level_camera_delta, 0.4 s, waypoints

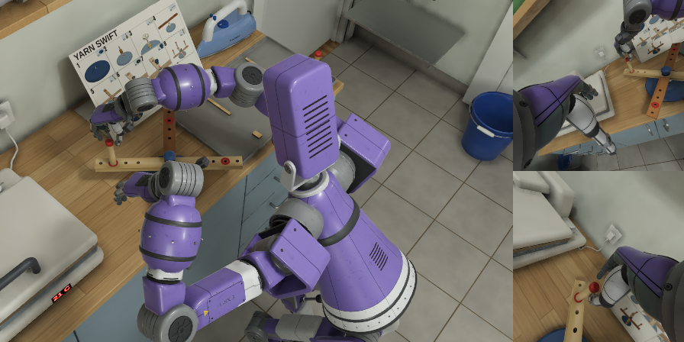R -304 1263 1036, 0 100 0, -96 0 27, 21, tips 16 22 124, 15 72 126, 6 44 74, -10 40 66. L -156 1129 741, 0 100 0, 87 0 -50, 96, tips 15 12 123, 21 -106 124, 4 -106 125, -13 -107 122. Base. Camera 1465, 6 80 60, 100 -8 0

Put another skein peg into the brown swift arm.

R538454528500500500499t500500500i500499500m500500500r500500500 L500500500 B500500500
